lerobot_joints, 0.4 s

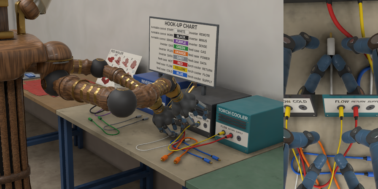R joints 89 91 -92 122 -117 53 -3, 690 -502 155, 67 0 -74, -52 -71 -48, 47, tips 0 -42 179, 42 0 179, 0 24 179, -25 0 179. L joints -13 85 -99 75 -129 79 49, 725 -308 21, 58 -2 -82, 56 -72 41, 29, tips 0 41 178, 42 0 179, 4 -7 171, -10 6 174. Torso joints 202. Base. Camera -699 -1925 821, 58 77 -26, 80 -60 1
{"right_j1.pos": 89.3, "right_j2.pos": 91.1, "right_j3.pos": -92.3, "right_j4.pos": 122.1, "right_j5.pos": -117.3, "right_j6.pos": 53.1, "right_j7.pos": -2.8, "right_grip.pos": 24, "right_thumb_x.pos": 0.0, "right_thumb_y.pos": -42.1, "right_thumb_z.pos": 178.9, "right_index_x.pos": 41.9, "right_index_y.pos": 0.1, "right_index_z.pos": 178.7, "right_middle_x.pos": 0.0, "right_middle_y.pos": 24.3, "right_middle_z.pos": 178.5, "right_ring_x.pos": -25.2, "right_ring_y.pos": -0.2, "right_ring_z.pos": 178.6, "left_j1.pos": -12.6, "left_j2.pos": 84.7, "left_j3.pos": -99.4, "left_j4.pos": 75.2, "left_j5.pos": -128.9, "left_j6.pos": 79.4, "left_j7.pos": 48.7, "left_grip.pos": 15, "left_thumb_x.pos": 0.0, "left_thumb_y.pos": 41.0, "left_thumb_z.pos": 178.3, "left_index_x.pos": 42.2, "left_index_y.pos": -0.5, "left_index_z.pos": 178.8, "left_middle_x.pos": 4.4, "left_middle_y.pos": -7.1, "left_middle_z.pos": 171.4, "left_ring_x.pos": -10.2, "left_ring_y.pos": 5.7, "left_ring_z.pos": 174.0, "t1.pos": 202.4, "forward.pos": 0.0, "left.pos": 0.0, "turn_left.pos": 0.0}

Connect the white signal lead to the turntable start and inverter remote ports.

{"right_j1.pos": 89.3, "right_j2.pos": 91.1, "right_j3.pos": -92.3, "right_j4.pos": 122.2, "right_j5.pos": -117.3, "right_j6.pos": 53.2, "right_j7.pos": -2.8, "right_grip.pos": 24, "right_thumb_x.pos": 0.0, "right_thumb_y.pos": -42.2, "right_thumb_z.pos": 178.8, "right_index_x.pos": 42.1, "right_index_y.pos": 0.0, "right_index_z.pos": 178.8, "right_middle_x.pos": 0.2, "right_middle_y.pos": 24.4, "right_middle_z.pos": 178.5, "right_ring_x.pos": -25.3, "right_ring_y.pos": -0.4, "right_ring_z.pos": 177.9, "left_j1.pos": -9.5, "left_j2.pos": 87.2, "left_j3.pos": -98.2, "left_j4.pos": 82.0, "left_j5.pos": -127.4, "left_j6.pos": 83.0, "left_j7.pos": 50.2, "left_grip.pos": 7, "left_thumb_x.pos": 0.0, "left_thumb_y.pos": 42.7, "left_thumb_z.pos": 178.8, "left_index_x.pos": 42.3, "left_index_y.pos": -0.4, "left_index_z.pos": 178.7, "left_middle_x.pos": -1.5, "left_middle_y.pos": -0.6, "left_middle_z.pos": 167.3, "left_ring_x.pos": -2.0, "left_ring_y.pos": -1.0, "left_ring_z.pos": 168.9, "t1.pos": 202.5, "forward.pos": 0.0, "left.pos": 0.0, "turn_left.pos": 0.0}
